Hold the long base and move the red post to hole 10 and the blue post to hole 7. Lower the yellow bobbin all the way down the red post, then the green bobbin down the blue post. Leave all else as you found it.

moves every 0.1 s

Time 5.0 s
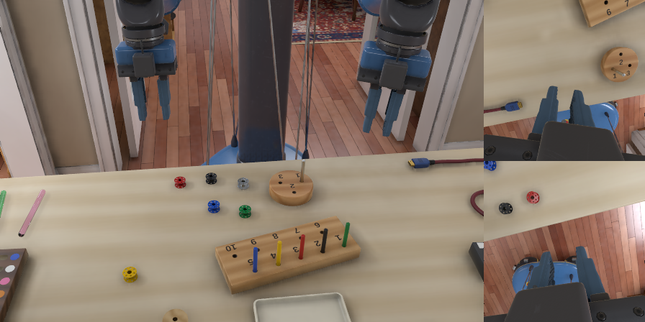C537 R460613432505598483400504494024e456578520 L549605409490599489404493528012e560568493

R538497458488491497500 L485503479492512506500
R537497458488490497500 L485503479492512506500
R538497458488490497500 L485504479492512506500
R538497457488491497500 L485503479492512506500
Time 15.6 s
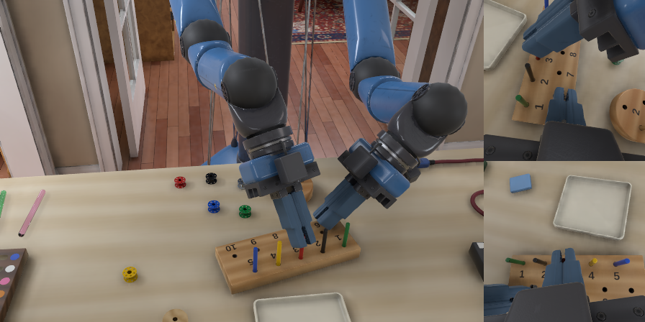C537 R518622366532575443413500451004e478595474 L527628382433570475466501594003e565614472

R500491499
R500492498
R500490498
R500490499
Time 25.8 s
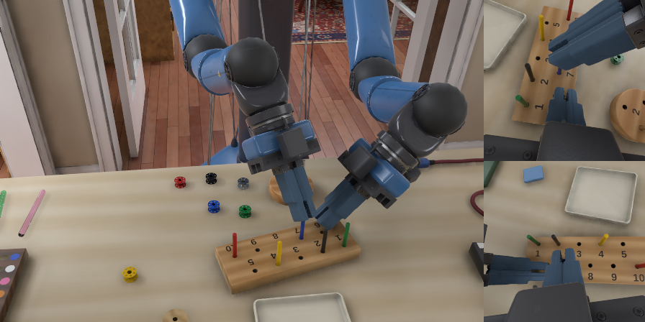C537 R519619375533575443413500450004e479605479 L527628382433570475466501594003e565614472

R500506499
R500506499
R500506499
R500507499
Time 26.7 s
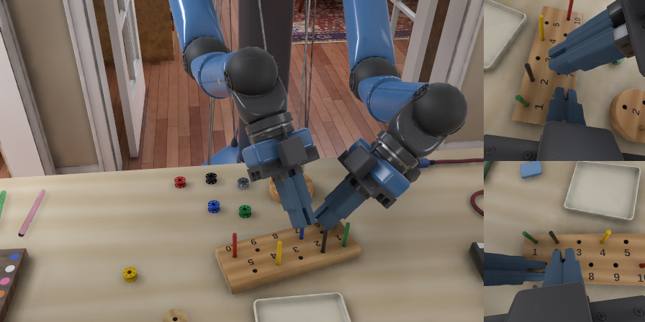C537 R519622375533575443413500450004e479607480 L527628382433570475466501594003e565614472

R500500499 L501497500
R500492499 L501488499
R499481499500501501531 L504479497
R491469498 L514474491
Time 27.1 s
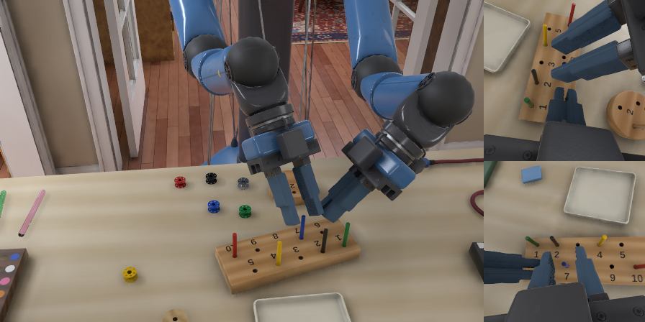C537 R519617374532576443413500451035e479604479 L528622381433571476465500594003e565612470

R480468497500502500500 L524473484
R466484493501503500500 L529476480
R456502490502504501500 L528480480
R451511489503505501500 L521485484
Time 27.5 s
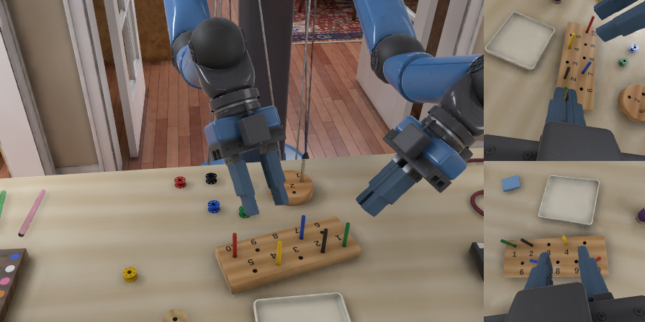C537 R503612371529577443411500455035e473601476 L540612373433571476466499594003e571598463

R451512490503505501500 L514490490
R451512491502505501500 L507495496
R452511491502505501500
R451512491502505501500
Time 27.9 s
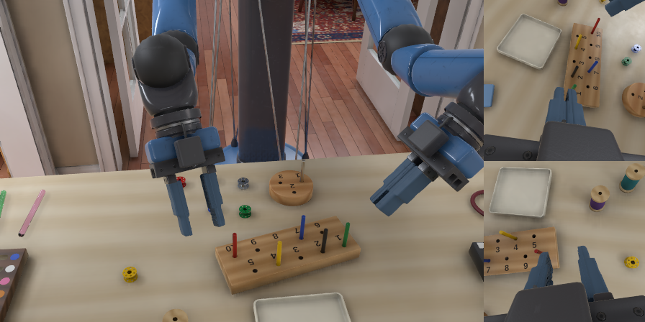C537 R481618367523580444407501462035e463601474 L543610371433571476466500594003e573592461

R451511490502504501500
R452512490502504502500
R455512491502505502500
R467512494501504501500
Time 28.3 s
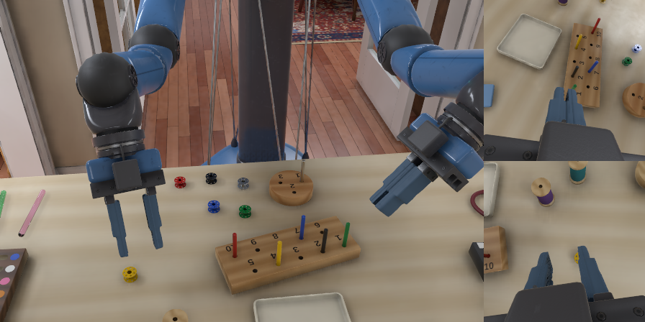C537 R462623363519582446405500468035e454597472 L543610371434571476465500594003e573593461

R480512496
R492508499500501500500
R498502500
hold
hold
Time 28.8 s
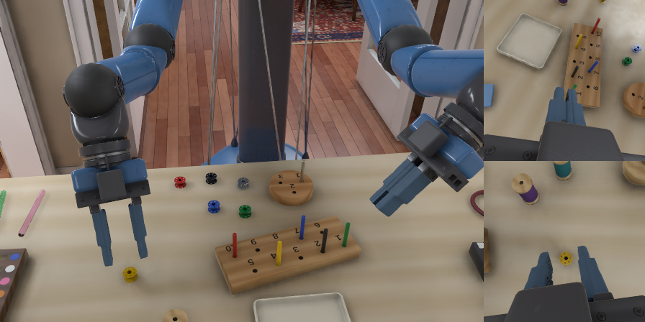C537 R457626362517582445405500470035e451596472 L543610371434571476465500594003e573593461

hold
hold
R500498501
R500498502
hold
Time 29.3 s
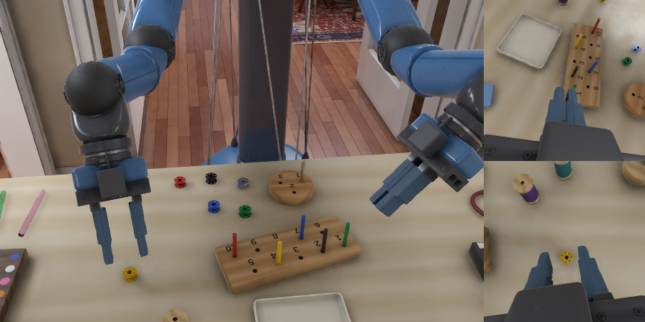C537 R457626362517582445405500470035e451597472 L543610371434571476465500594003e573593461

hold
hold
R501504497500500500496
R501509495
R501511496
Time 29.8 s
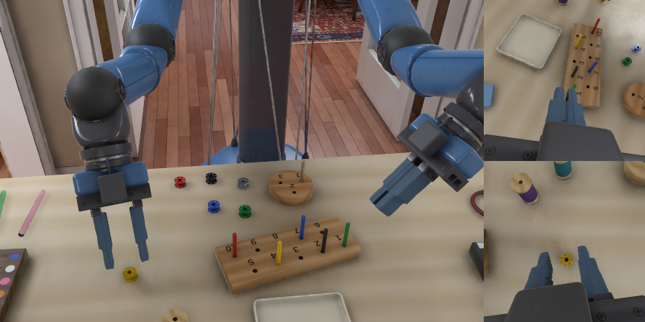C537 R457628361517582446405500470035e451596471 L543610371434571476465500594003e573593461

R501511497
R501509498
R500507500
R500504500
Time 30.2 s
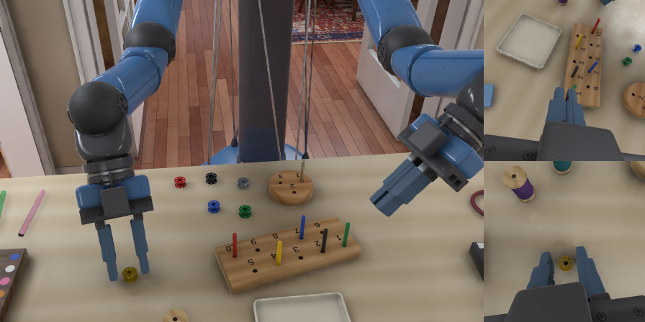C537 R458632360517582446405500470031e452596471 L543610371434571476465500594003e573593461

hold
hold
R500499501500500500486
hold
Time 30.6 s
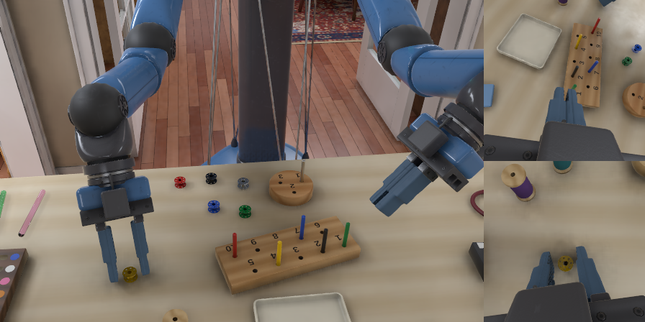C537 R458632360517582445405500470031e452596471 L543610371434571476465500594003e573593461

R500500500
R500500500
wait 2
R500500500500500500497
hold
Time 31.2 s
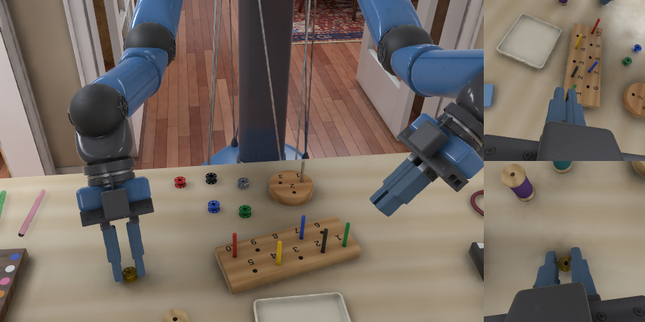C537 R458633360517582445405500470019e452596471 L543610371434571476465500594003e573593461

hold
R501488501
R506476502
R521471503
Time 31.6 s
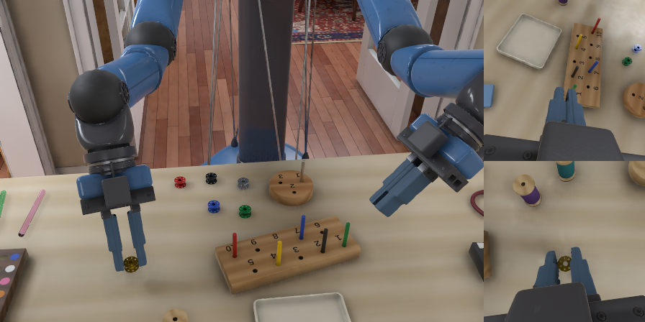C537 R459628360517582445405500470019e452595471 L543610371434571476465500594003e573593461

R536473505
R547478507
R550485508
R550489508
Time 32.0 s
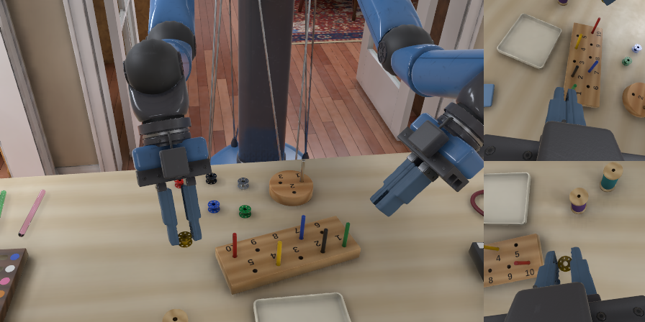C537 R478618363517582445405500470019e462595471 L543610371434571476465500594003e573593461

R547489508
R536491506
R523494504 L500499500
R511498502
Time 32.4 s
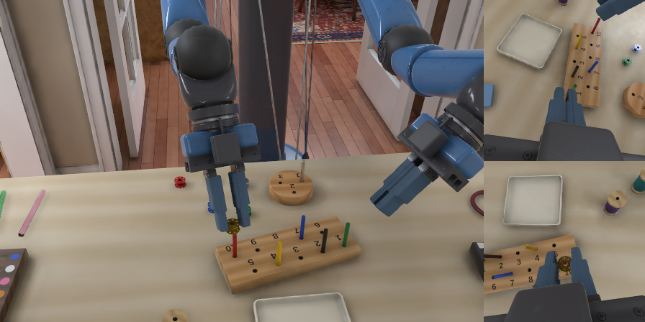C537 R495614366517582445405500470019e471594472 L543610371434571476465500594003e573592461

hold
R500500500500499500500
hold
hold
hold
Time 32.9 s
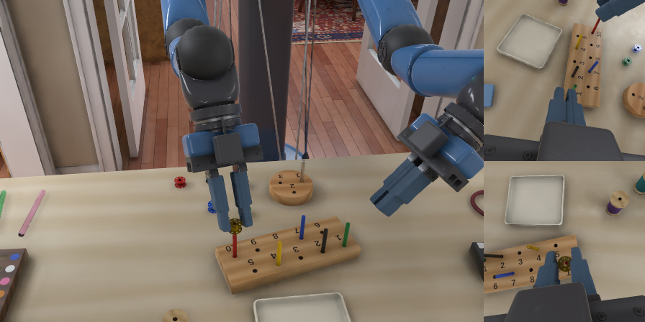C537 R495614366518582446405500469019e471594472 L543610371434571476465500594003e573592461

R500502500
R500504500
R500505500
R500505500
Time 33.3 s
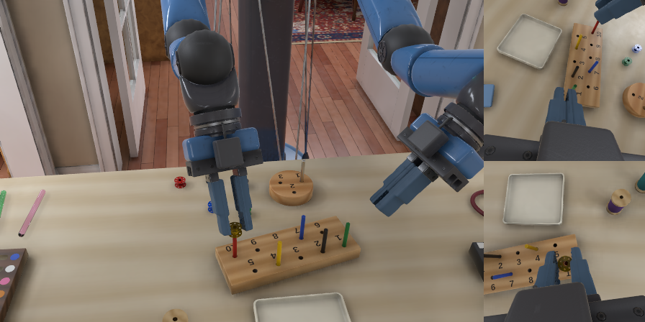C537 R495616366518582446405500469019e471594472 L543610371434571476465500594003e573592461

R499504500
R499504501
R500504501
R500504500
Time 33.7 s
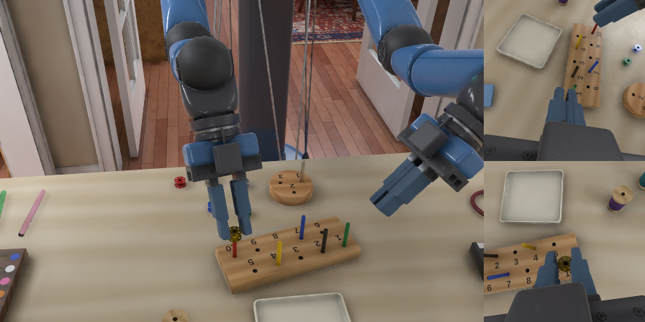C537 R495618366518582445405500469019e471595472 L543610371434571476465500594003e573592461

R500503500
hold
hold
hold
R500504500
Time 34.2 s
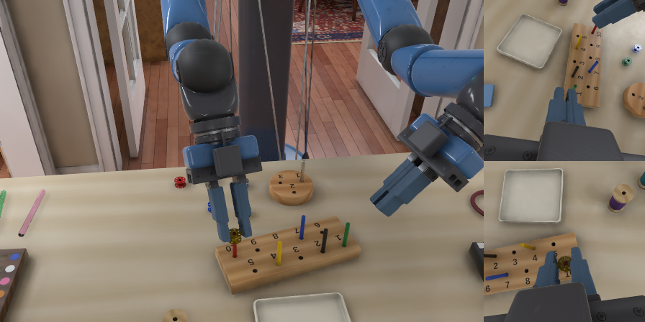C537 R495619366518582446405500469019e471596473 L543610371434571476465500594003e573592461

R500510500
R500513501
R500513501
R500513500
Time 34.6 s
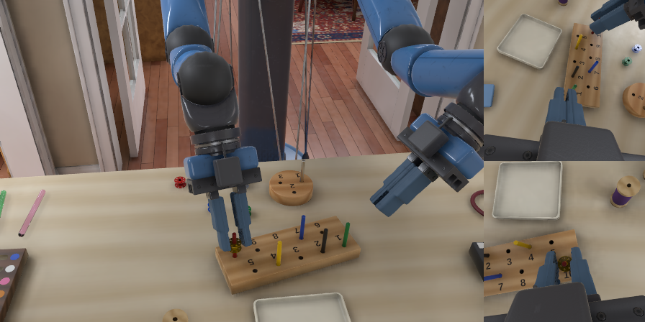C537 R495624366518582446405500469019e471598474 L543610371434571476465500594003e573592461

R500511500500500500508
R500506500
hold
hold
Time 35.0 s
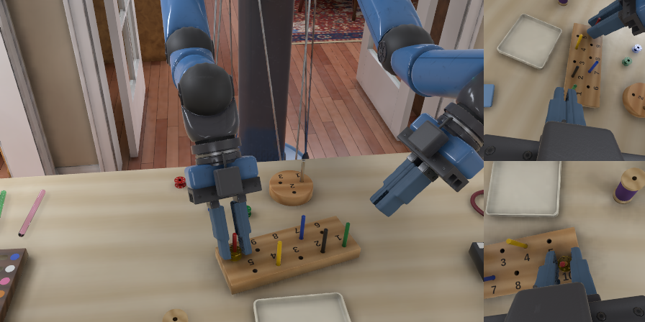C537 R495628366518582446405500469025e471599474 L543610371434571476465500594003e573592461

hold
hold
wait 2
R500491501
R501482503500500500509
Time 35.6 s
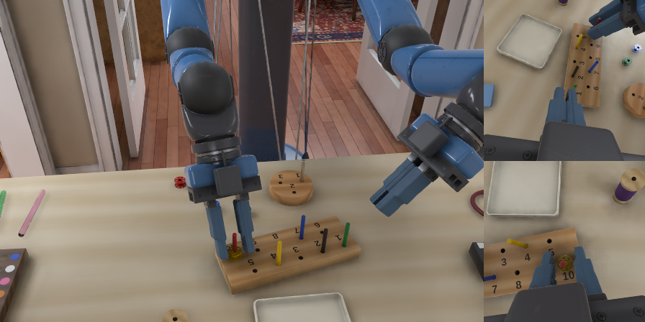C537 R495626366518582446405500469027e471599474 L543610371434571476465500594003e573592461

R502477514501500500500
R504479526502500501500
R505491536503500501500
R507503542504500501500
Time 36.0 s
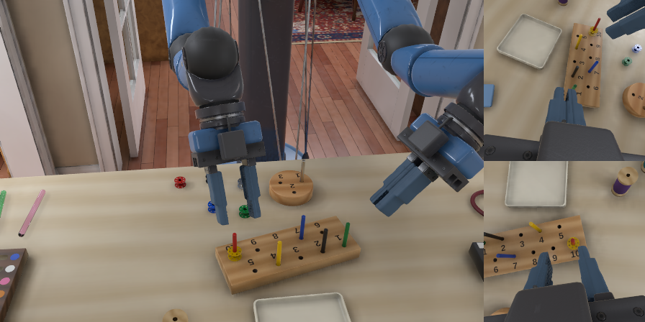C537 R496618376517583448405500469036e472605477 L543610371434571476465500594003e573592461

R507509544504500501500
R506510541504500501500
R504512530503500501500
R502512517502500501500
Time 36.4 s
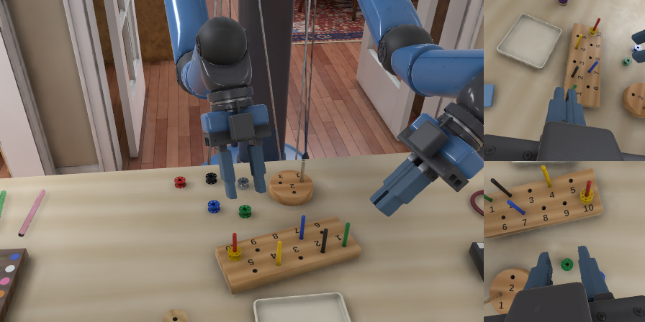C537 R498623392516586451405500469036e473617486 L543610371434571476465500594003e573592461

R501508508
hold
hold
hold
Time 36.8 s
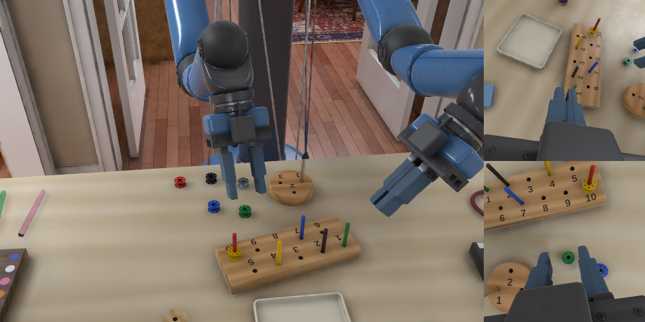C537 R499625394515587452405500469036e473618487 L543610371434571476465500594003e573592461

R500506499500500500496
R500512497
R500514497
R500512497
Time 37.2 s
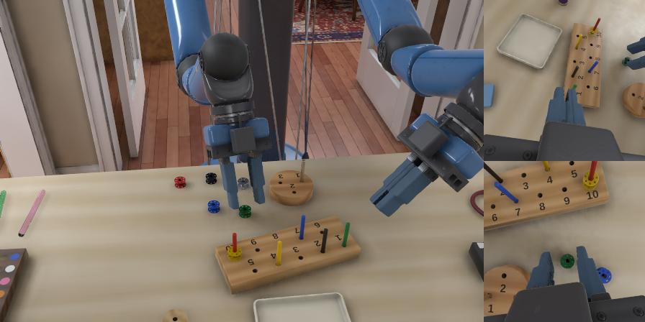C537 R499630393515587452405500469032e473619488 L543610371434571476465500594003e573592461

R499511499
R499509500
R500505500
hold
